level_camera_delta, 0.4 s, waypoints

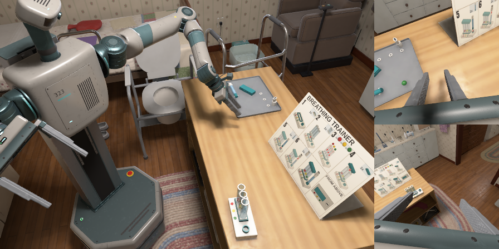R -328 529 379, 75 62 -24, -49 28 -82, 128. L 190 913 1018, 58 81 -7, -12 0 -99, 42. Base. Camera 1780, -5 70 71, 100 7 0

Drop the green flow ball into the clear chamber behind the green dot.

R499500500500500500500 L515532620501483502500 B500500500
